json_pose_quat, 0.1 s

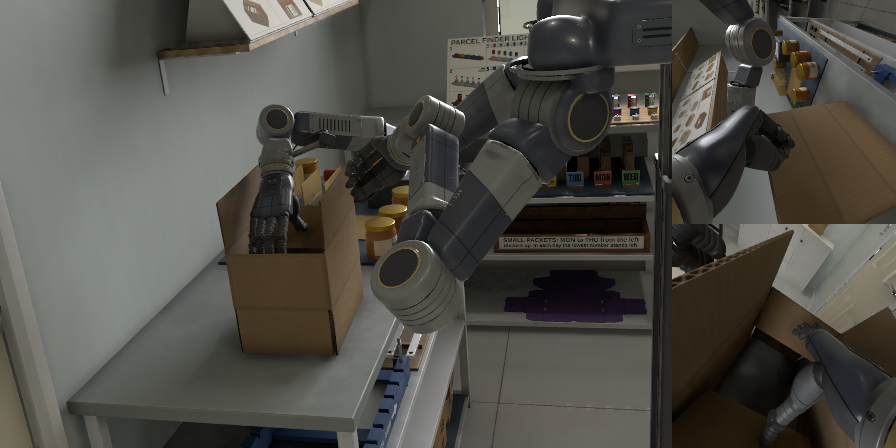R 552 5 146, -14 -1 -99, -3 100 -1, 96, tips 14 -36 106, 21 129 107, 4 131 108, -13 132 105, -31 124 85. L 416 6 248, 77 2 -64, -3 100 0, 0, tips 12 -46 121, 23 -50 126, 4 -53 125, -12 -51 122, -27 -53 109. Base. Camera 80 1292 668, 27 -90 -33, -96 -25 -11
{"right": {"position": [0.552, 0.005, 0.146], "rotation": [0.069, 0.012, -0.998, 0.005], "gripper": 0.096, "thumb": [0.014, -0.036, 0.106], "index": [0.021, 0.129, 0.107], "middle": [0.004, 0.131, 0.108], "ring": [-0.013, 0.132, 0.105], "little": [-0.031, 0.124, 0.085]}, "left": {"position": [0.416, 0.006, 0.248], "rotation": [0.424, -0.013, 0.906, 0.007], "gripper": 0.000, "thumb": [0.012, -0.046, 0.121], "index": [0.023, -0.050, 0.126], "middle": [0.004, -0.053, 0.125], "ring": [-0.012, -0.051, 0.122], "little": [-0.027, -0.053, 0.109]}, "base": [0.000, 0.000, 0.000]}

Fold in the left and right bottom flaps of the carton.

{"right": {"position": [0.552, 0.005, 0.206], "rotation": [0.071, 0.013, -0.997, 0.005], "thumb": [0.013, -0.037, 0.105], "index": [0.021, 0.130, 0.107], "ring": [-0.013, 0.133, 0.103], "little": [-0.031, 0.125, 0.083]}, "left": {"thumb": [0.012, -0.044, 0.122], "index": [0.023, -0.050, 0.125], "middle": [0.004, -0.051, 0.125]}}
